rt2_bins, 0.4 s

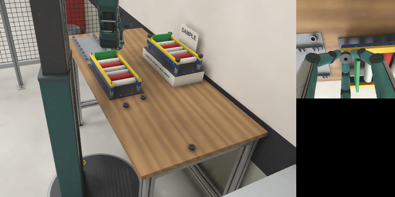R 157 463 99, 0 0 -100, -33 -94 0, 22, tips 0 -19 152, 17 10 152, -16 9 152. Base. Camera 16 -981 756, 20 80 -57, 98 -19 7

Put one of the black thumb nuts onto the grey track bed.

0 128 127 125 128 128 128 242 128 128 128 128 128 128 128 128 129 128 128 128
